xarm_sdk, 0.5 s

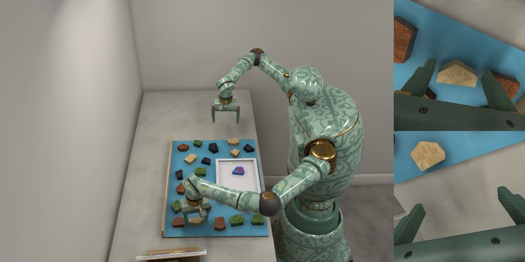R 447 -252 106, -1 0 -100, 100 -9 -1, 110. L 590 339 36, -1 0 -100, 99 16 -1, 70. Base. Camera 518 1443 1379, 4 -78 -62, -100 -2 -4
right.set_servo_cartesian([447.1, -251.9, 106.0, -179.7, 0.3, 85.1])
right.set_gripper_position(850)
left.set_servo_cartesian([590.2, 338.6, 36.5, -179.6, 0.0, 99.5])
left.set_gripper_position(541)
base.move(0.0, 0.0, 0.0)

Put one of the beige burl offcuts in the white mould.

right.set_servo_cartesian([446.6, -251.9, 105.5, -179.7, 0.3, 85.1])
left.set_servo_cartesian([590.3, 338.3, 33.4, -179.6, 0.0, 100.0])
left.set_gripper_position(417)
base.move(0.1, 0.0, 0.0)
